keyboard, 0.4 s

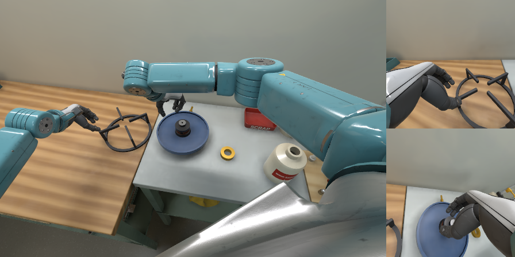R -85 467 446, -13 99 3, 79 8 61, 36, tips 15 21 124, 23 72 126, 6 73 125. L -355 494 408, 36 91 22, 51 0 -86, 37, tips 15 -21 124, 21 -72 125, 4 -73 125. Base. Head -28 52. Camera 607, 0 79 62, 100 0 0

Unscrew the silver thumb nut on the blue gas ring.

R> d35 r9 s12 k2 e22 l5 x1 L> x1
